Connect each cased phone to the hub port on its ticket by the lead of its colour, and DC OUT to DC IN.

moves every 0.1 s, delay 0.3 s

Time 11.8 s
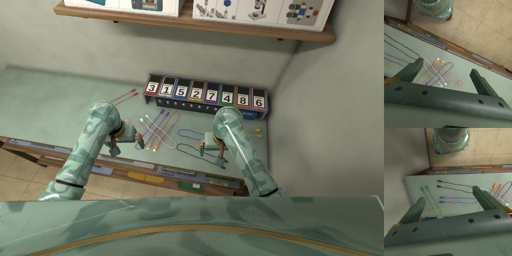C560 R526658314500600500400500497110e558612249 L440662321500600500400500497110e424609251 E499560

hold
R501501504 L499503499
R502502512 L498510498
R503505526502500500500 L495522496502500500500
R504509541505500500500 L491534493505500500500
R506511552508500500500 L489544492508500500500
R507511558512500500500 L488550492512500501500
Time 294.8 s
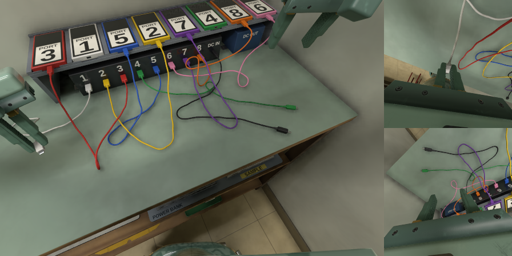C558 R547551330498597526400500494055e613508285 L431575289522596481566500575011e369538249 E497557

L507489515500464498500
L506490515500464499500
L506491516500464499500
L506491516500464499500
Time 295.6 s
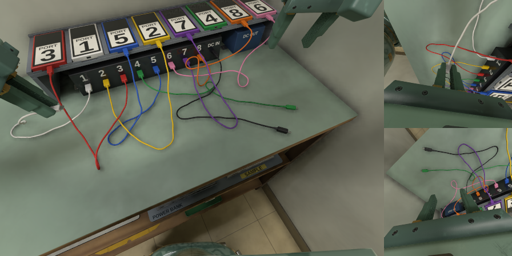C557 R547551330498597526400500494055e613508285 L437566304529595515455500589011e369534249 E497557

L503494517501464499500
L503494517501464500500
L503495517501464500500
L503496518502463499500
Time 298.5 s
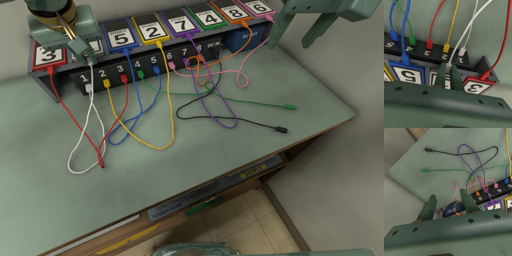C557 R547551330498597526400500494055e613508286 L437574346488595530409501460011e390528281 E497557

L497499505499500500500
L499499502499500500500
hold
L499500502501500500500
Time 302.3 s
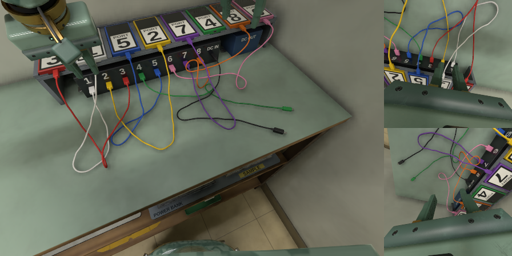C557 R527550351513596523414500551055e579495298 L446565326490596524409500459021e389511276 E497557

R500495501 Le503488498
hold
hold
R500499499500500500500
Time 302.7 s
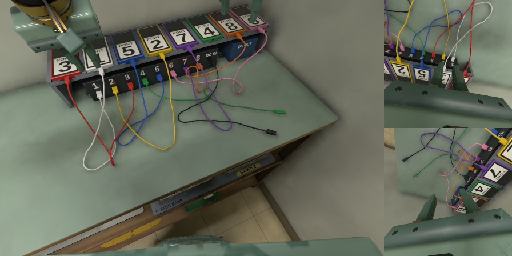C557 R527552356513596523414500551055e578498300 L446567331489597524409500459021e391510278 E497557

R500498498
B500499500
B503491501
B508478502
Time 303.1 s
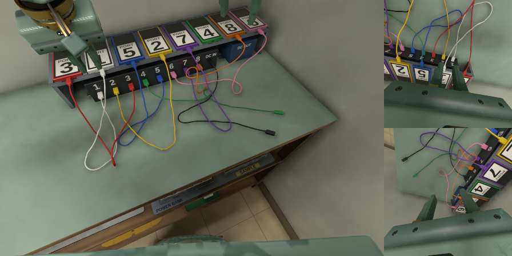C558 R527552356513597522414500551055e578497300 L446567331490597524409500459021e391510278 E497557

B513465502
B515458502
B515458503
B512464503
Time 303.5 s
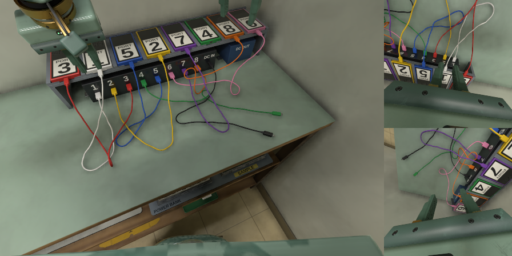C557 R527552356514596523414500551055e581497301 L446567331490597524409501459021e394510279 E497557

B508477502
hold
hold
hold
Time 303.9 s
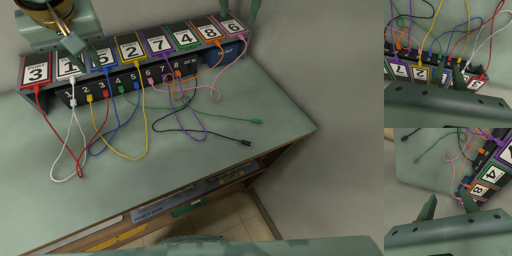C558 R526552356513597522414500551055e578497300 L446567331489597524409500459021e391510278 E497557

hold
hold
hold
hold
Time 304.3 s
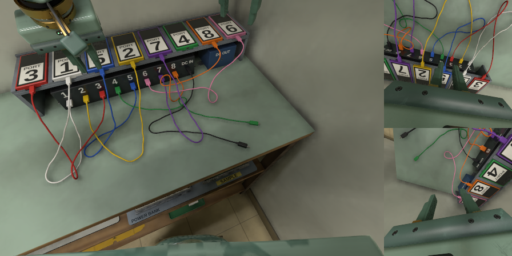C557 R527552356513597522414500551055e578497300 L446567331490597524409500459021e391510278 E497557

hold
hold
R504495498 L508501499
R509488497 L517504499
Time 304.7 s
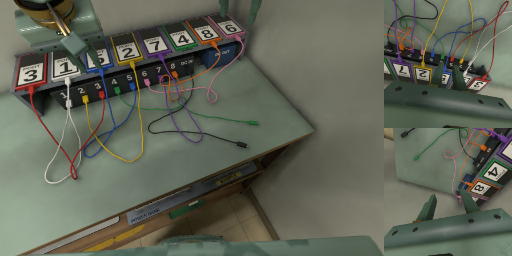C557 R527552356513597522414500551055e578497300 L446567331490597524409500459021e391510278 E497557

R517478495 L531508500500503500500
R524469492 L543511500501506500500
R527465491 L552514499501513500500
R525467492 L555514500502522501500
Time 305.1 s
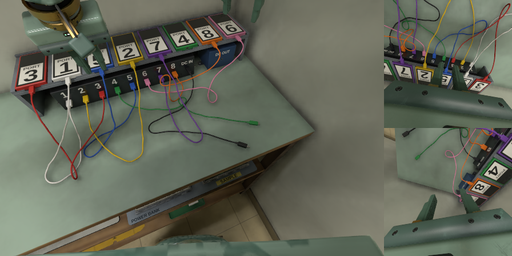C557 R529548355513597522414500551055e581495298 L451568331490597524408500460021e396509282 E497557

R517476494 L553514500502529500500
R510486496 L550514500502534500500
R504494498 L546513500503536499500
R502498500 L543512500503536498500
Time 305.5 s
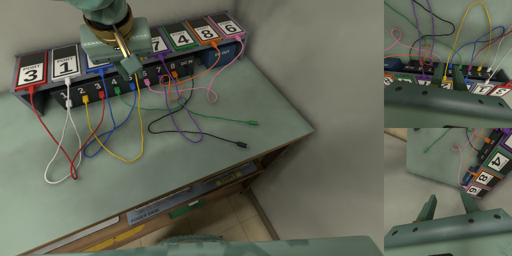C557 R540534352513597523414500551055e587490292 L474574331495596528401500484021e410513293 E497557

L540512499503537499500
L539512499503537499500
L538512498502537498500
L537512498502537497500
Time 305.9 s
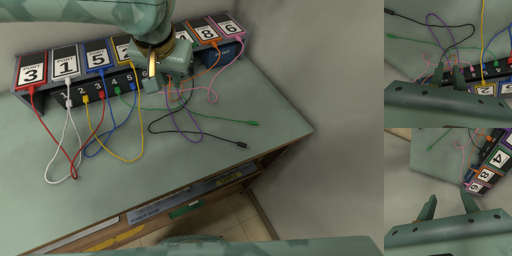C557 R542532352513597522414500551055e588489291 L494580331512595529407500537021e418525299 E497557

L537512498502537497500
L538514497502536497500
L540516496502536497500
L541518496501536497500
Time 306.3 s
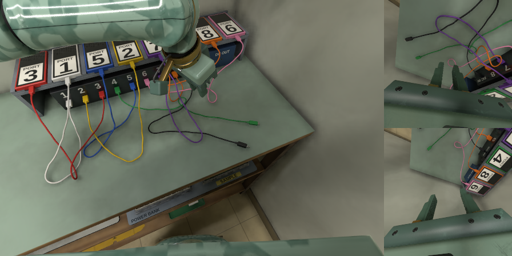C557 R542532352514597522414500551055e588489291 L511586331529594520442501581021e427537302 E497557

L542521496500531497500
L542524497500524497500
L537525497501515498500
L528523498501507499500
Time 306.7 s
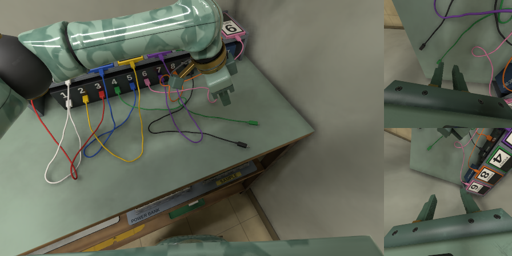C558 R542532352514597522414500551055e588489291 L529593329539592503491501600021e443548303 E497557

L517516499
L508510500
L502504500501500500500
hold
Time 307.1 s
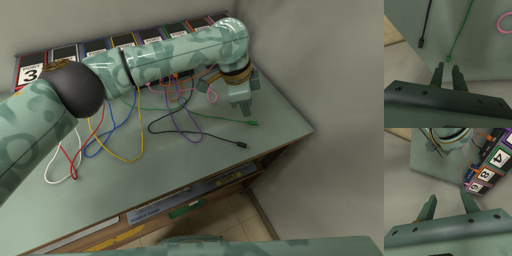C557 R542532352513597522414500551055e588489291 L545604328540591495511501599021e457555300 E497557

hold
hold
hold
L501504500500501500500
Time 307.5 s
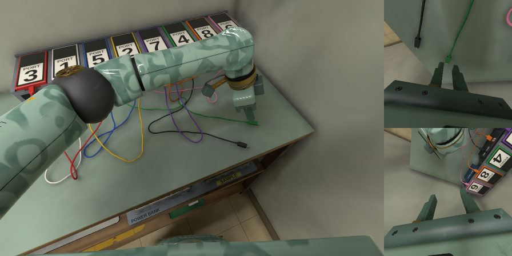C557 R542532352513597522414500551055e588489291 L545605328540591495511500599021e458555300 E497557

L504509500500503500500
L507514499500504500500
L508518499500503500500
L508519499
L507516499501501500500
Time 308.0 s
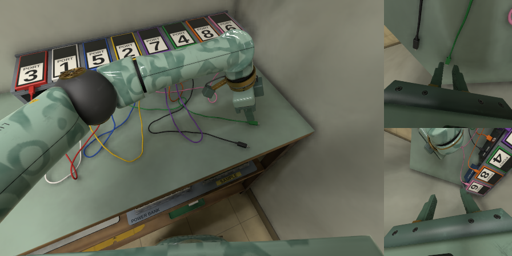C557 R542532352513597522414500551055e588489291 L547608329540591494514500599021e460557298 E497557

L505511499
L503505499
R500500499 L502504499
L502504499500500499479
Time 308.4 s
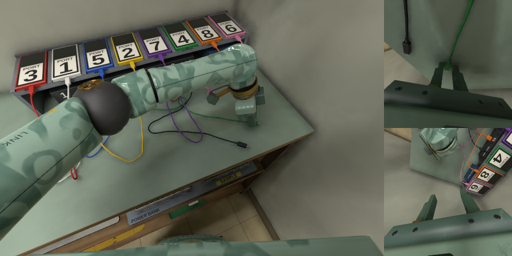C557 R542532352513597522414500551055e588489291 L550616328540592493517500599021e465560296 E497557

hold
hold
hold
hold
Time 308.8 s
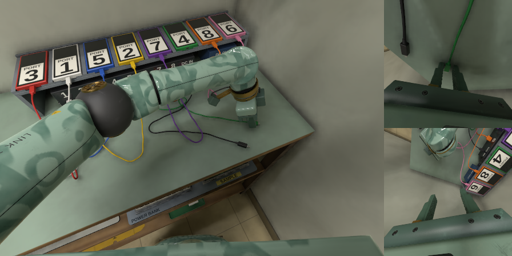C557 R542532351514597522414500551055e588489291 L550616328540591494517500599011e465561296 E497557

hold
R503495502 L499499501
R507489503 L494491503500499500500
R513478504 L485477506500496501500
R517468506 L477465509500492501500
R518465507 L471460514500485502500
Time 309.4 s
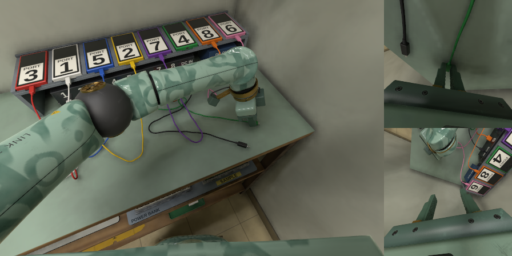C558 R543530352513597522414500551055e588488290 L549614329540591494516500599011e463560297 E497557

R518468507 L468459518499477503500
R514476505 L466461519499471504500
R508486502500500500500 L466463519499468505500
R503493500 L467465519498466505500
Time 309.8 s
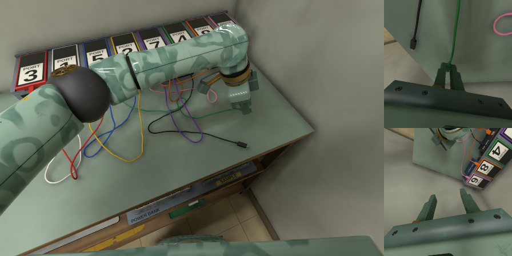C557 R550517355513597522414500551055e586485289 L539600334539592501498500600011e450551302 E497557

R501498500 L467467520498465504500
L466468520498466504500
L466468519497468504500
L468469518497474502500
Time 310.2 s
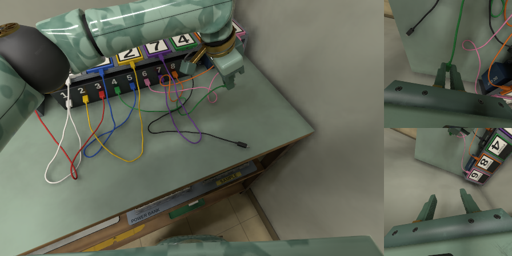C557 R553512356513597522414500551055e585484288 L522583344527595518445500583011e441536304 E497557

L471473517498480502500
L479481512499488501500
L488489506
L494495503500499500500
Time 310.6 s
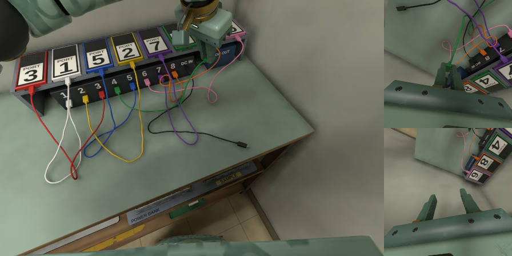C557 R553512356513597522414500551055e585484288 L509571351516596522418500557011e437524302 E497557

R500499499
hold
hold
R500502500 L500502499
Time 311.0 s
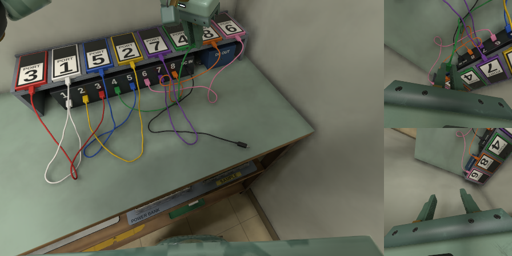C558 R553512356513597522414500551055e585484288 L504567354514596523414500551011e436522302 E497557

R500510501e501509502 L500510500499500500500e500510503
R500519502499500500500e502517504 L500519501e498521507
R500525502e505520504 L500525501e497526509
R500525501e507518502 L500524500e496524508
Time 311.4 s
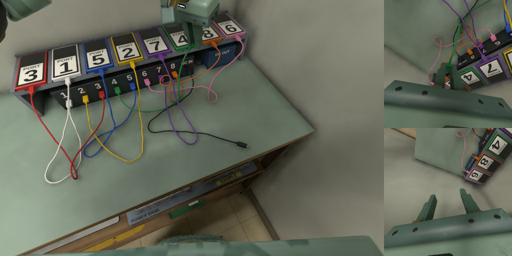C557 R553512356513597522414500551055e585485289 L504567354514597522414500551011e436522302 E497557

R500520498e506516501 L500521498e496521508
R500514496e504514500 L500515498e496517507
R500508496501500500500e502511498 L500508499e497511506
R500501497e500503497 L500501499
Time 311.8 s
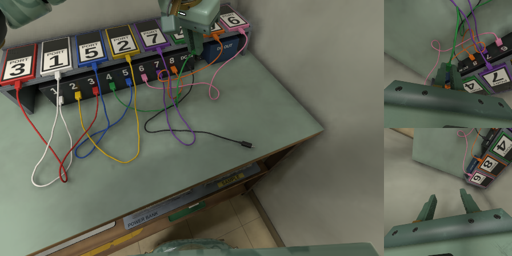C557 R554514352513597521414500551055e588483285 L505569349514597522414501551011e434524301 E497557

hold
L500498498501500500500
hold
hold
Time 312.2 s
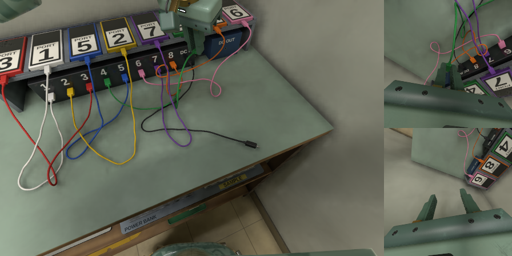C557 R554511349513597522414500551055e588481282 L505566346514597522414501551011e434521300 E497557

hold
hold
L502499501501496500500
L504500504502490500500
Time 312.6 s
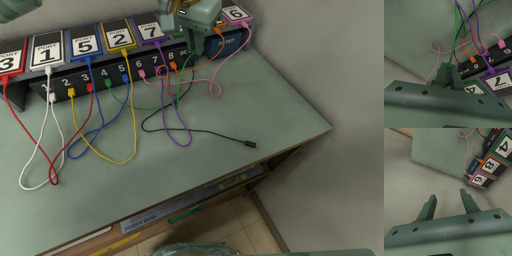C558 R554511349513597522414500551055e589481282 L505567346514597522414500551011e433522300 E497557

L506501507504480499500
L506501509506471498500
L503502510507466498500
L500502513507465499500
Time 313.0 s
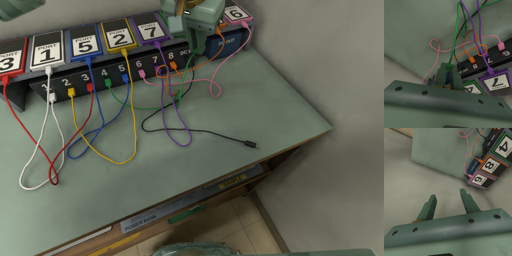C558 R554511349513597522414500551055e589481282 L506567348510596527407499536011e436520300 E497557

L496504518507466500500
L494507523506468501500
L492509527505477501500
L491510527503487501500
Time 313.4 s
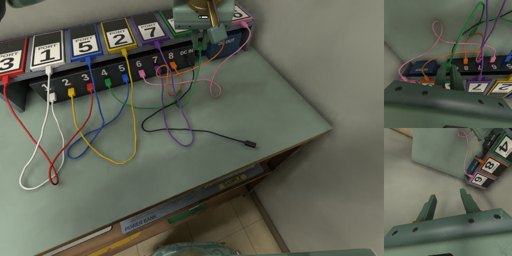C557 R554511349513597522414500551055e588481282 L506569356491592539402500478011e446515299 E497557

L492507520502494500500
L495504511501498500500
L498502505
hold
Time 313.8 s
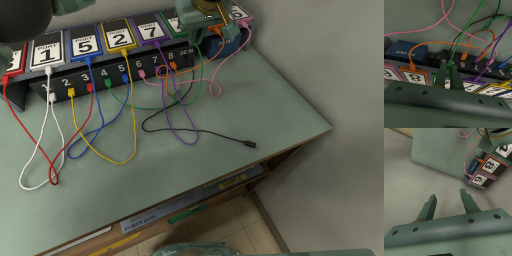C558 R554511349513597522414500551055e588481282 L503572366483590540408500460011e455519299 E497557

L500500499
hold
hold
L499500502
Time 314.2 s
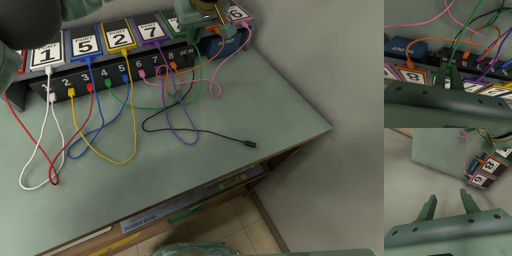C558 R554511349513597522414500551055e588481282 L502573367482590540408500460011e455520299 E497557

L498500504501500500500
L497500506
L496500507501501501500
L496500508502501501500
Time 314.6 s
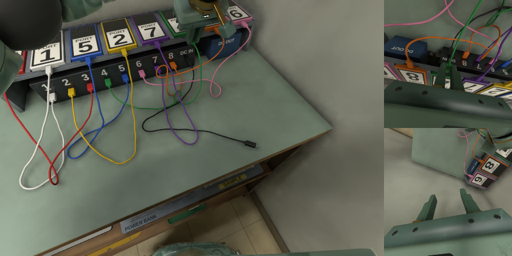C558 R554511349513597522414500551055e588481282 L502573368483590540408500460011e455521299 E497557

L496500509
L496500508502500500500
L496499508503499501500
L495499510504499502500
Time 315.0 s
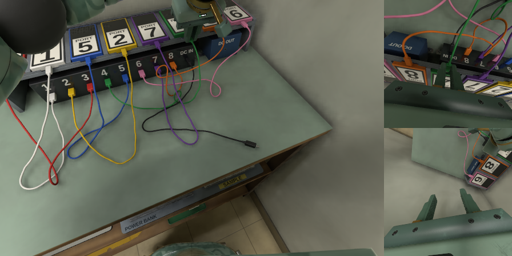C557 R554511349513597522414500551055e588481282 L500574372482589542408500461011e456522300 E497557

L494500512505500502500
L494500512503500500500
L496499507500500499500
L497499504499500500500
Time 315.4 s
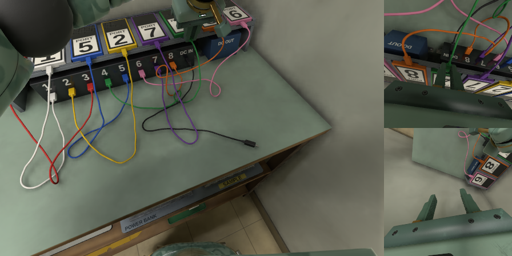C557 R554511349513597522414500551055e588481282 L500574373481588544408500461011e457523300 E497557

L499499501499500500500
L499499500500500499500
hold
L499499501
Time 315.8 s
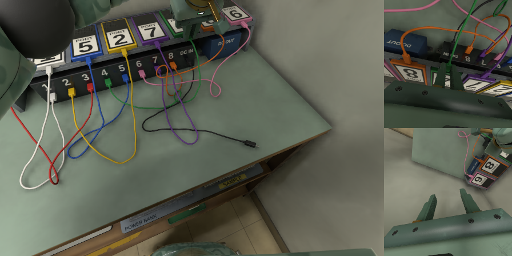C558 R554511349513597522414500551055e588481282 L500573373482590540408500461011e458523299 E497557

hold
hold
L500499498
L501499496
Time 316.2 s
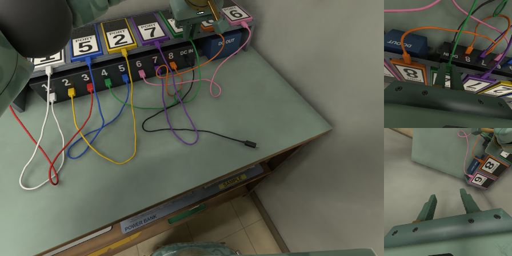C557 R554511349513597522414500551055e588481282 L500573373483590540408500461011e457523300 E497557

hold
hold
L501499497499500500510
hold
